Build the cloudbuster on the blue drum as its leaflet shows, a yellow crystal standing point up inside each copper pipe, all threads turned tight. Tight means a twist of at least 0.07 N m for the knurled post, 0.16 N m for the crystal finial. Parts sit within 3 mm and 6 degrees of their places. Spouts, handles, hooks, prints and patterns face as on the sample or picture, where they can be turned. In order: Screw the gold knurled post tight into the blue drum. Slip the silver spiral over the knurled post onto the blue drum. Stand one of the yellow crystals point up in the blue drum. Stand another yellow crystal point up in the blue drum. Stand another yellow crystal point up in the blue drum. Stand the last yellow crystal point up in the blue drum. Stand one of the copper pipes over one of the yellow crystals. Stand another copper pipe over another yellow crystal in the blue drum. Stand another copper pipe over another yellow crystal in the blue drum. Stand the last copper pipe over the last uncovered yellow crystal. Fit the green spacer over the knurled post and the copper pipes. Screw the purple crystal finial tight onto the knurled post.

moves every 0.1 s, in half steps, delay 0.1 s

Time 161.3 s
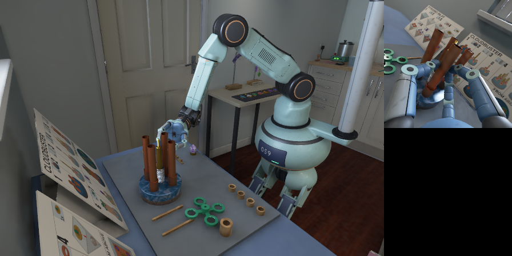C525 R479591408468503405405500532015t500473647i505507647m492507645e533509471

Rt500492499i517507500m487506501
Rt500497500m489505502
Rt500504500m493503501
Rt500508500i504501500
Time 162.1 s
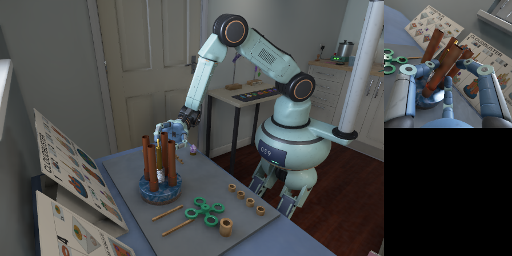C525 R479592408468503405405500532038t500472646i523514646m477513646e533509471

R507492508
R513484517500498500500
R530484529502492492500
R547488534507486483500t500504500i497498500m503498500
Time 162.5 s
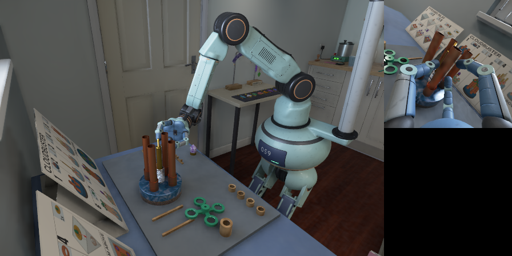C525 R480590409468503405405500532038t500473646i523514646m477514646e534507472

R571500525515472469500t500506498i493496497m506496498
R587512509523458460500t500504500i497498500m503498500
R587520492535448460500t500507498i492495497m508495497
R576524479545444466500t500514494i483490491m517490491
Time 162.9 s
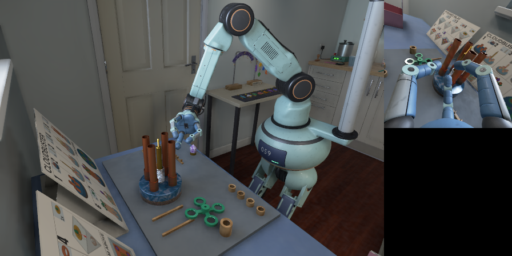C525 R495590414489517402402517514028t500477645i519511645m481511645e539500476

R560524468553444480500t500503499i496498499m504498499
R547524458558444492500t500495502i506504503m494504503
R534524445563448504500
R521522436563456515500
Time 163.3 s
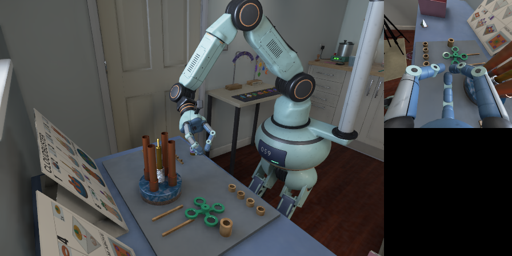C525 R511596408533550420408535484014t500483644i512507643m488507643e544497470

R511522428561462526500t500498501
R506522421561468535500
R499522417554476542500m499500501
R494522414545482546500
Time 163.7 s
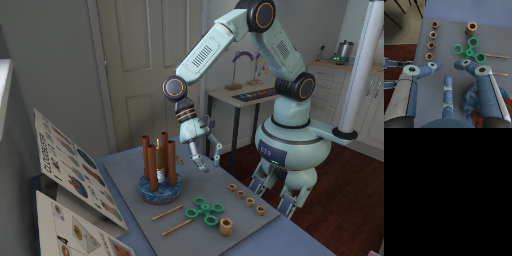C525 R514602394539584462409530472030t500477646i519512646m481512646e550498454

R491524414536486550500
R490528421526492547500
R495530449514496531500
R498532480505498515500
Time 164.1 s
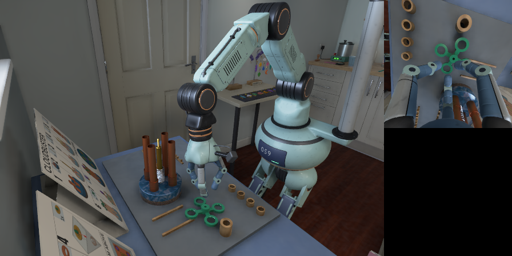C525 R511607377509599491406505467030t500477646i519512646m480512647e557503439

R498520499
hold
R501502503
hold
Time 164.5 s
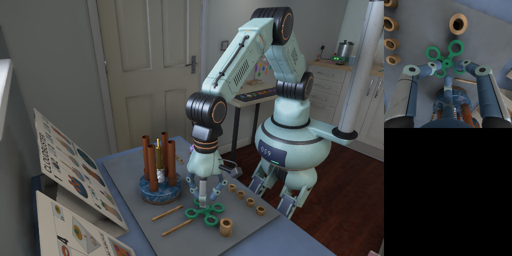C525 R511612374503600493406500466030t500477646i519512646m480512647e558505436

hold
hold
R501516503
R501532505501500498500
R501536503
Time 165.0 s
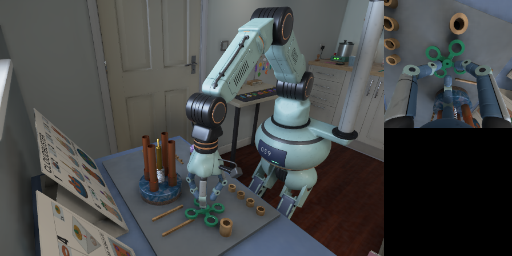C525 R511613374503600493406500466030t500477646i519512646m480512647e557505436

R500530500
R500518500
hold
R500506500t500505500i497498500m503498500
